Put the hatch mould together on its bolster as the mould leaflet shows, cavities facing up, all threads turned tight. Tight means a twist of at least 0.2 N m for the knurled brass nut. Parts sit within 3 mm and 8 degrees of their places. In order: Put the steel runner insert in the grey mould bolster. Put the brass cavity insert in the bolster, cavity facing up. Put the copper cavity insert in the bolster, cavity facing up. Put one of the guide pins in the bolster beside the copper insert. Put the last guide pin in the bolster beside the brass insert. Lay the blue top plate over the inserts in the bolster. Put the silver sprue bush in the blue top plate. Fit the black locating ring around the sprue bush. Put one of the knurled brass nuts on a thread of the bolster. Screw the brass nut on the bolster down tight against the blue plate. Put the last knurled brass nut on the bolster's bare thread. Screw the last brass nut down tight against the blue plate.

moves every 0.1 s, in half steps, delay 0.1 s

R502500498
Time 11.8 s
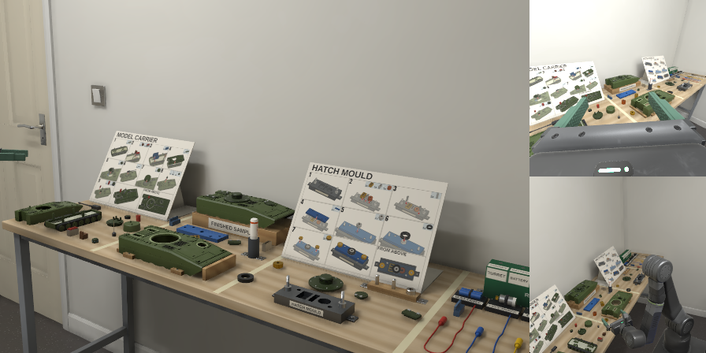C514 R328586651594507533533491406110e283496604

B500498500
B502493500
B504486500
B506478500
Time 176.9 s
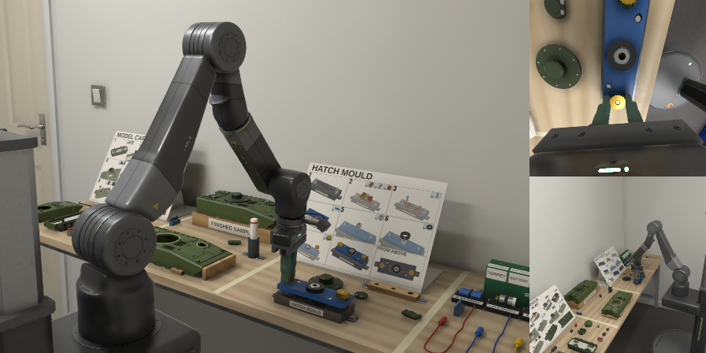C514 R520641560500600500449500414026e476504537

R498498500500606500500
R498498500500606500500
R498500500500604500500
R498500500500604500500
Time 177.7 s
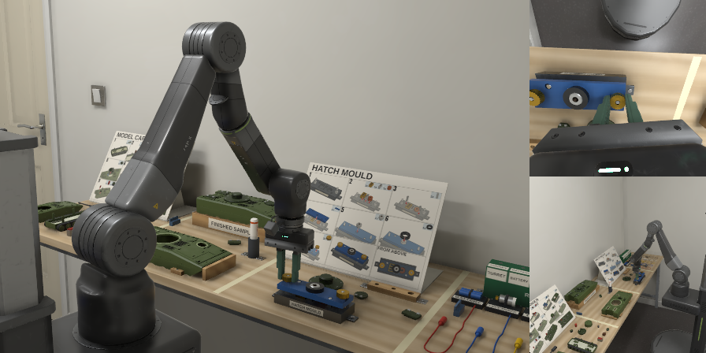C514 R520641560500600500416500555026e476504537

R498500498500606500500
R498500500500606500500
R498498500500604500500
R498498498500604500500
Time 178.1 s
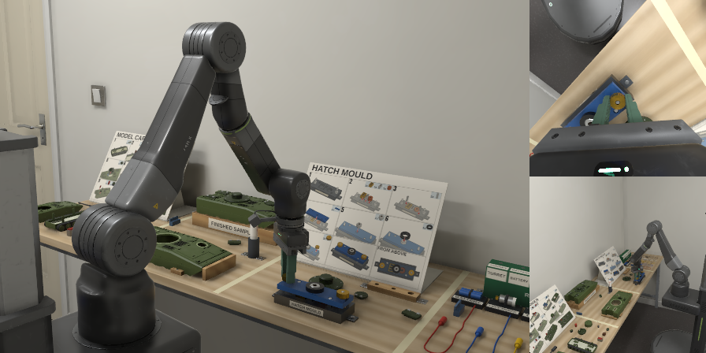C514 R520641560500600500482500598026e476504537

R498500498500606500500
R498500498500606500500
R498500498500604500500
R498500498500604500500
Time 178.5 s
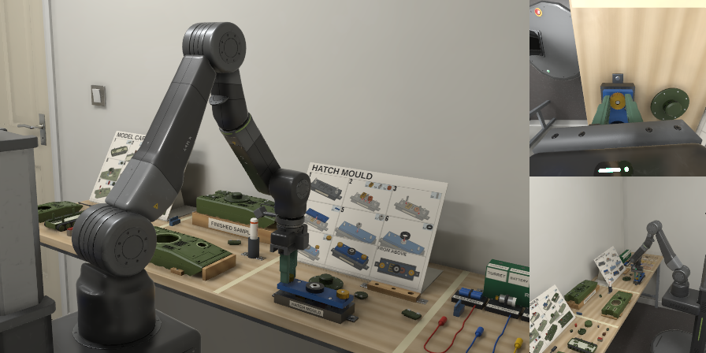C514 R520641560500600500558500581026e476504537

R498500498500606500500
R498500498500606500500
R498500498500604500500
R498500498500604500500
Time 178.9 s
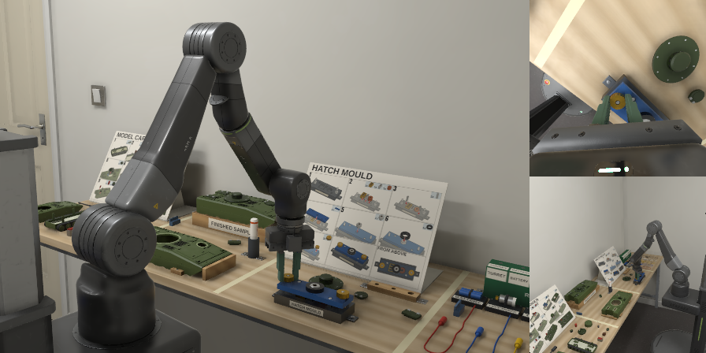C514 R520641560500600500599500514026e476504537

R498498498500598500500
R498498498500562500500
hold
hold
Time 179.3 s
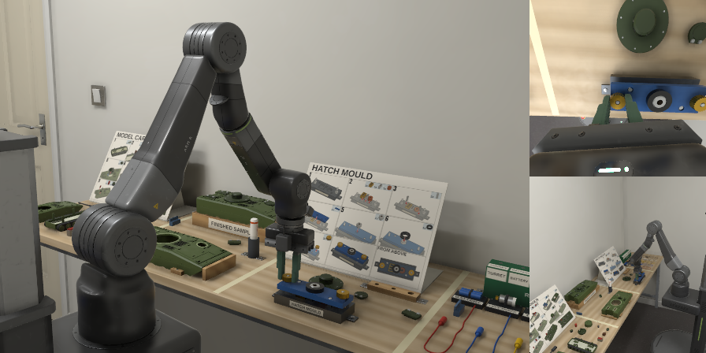C514 R520642560500600500587500451026e476504537

hold
R498498498500500500510
R498498498500500500508
hold
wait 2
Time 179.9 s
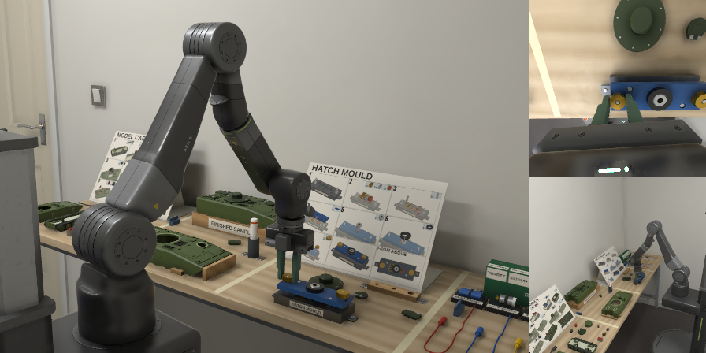C514 R520642559500600500586500449036e476504537

hold
R500500500500474500500
R498500500500432500500
R498498500500404500500
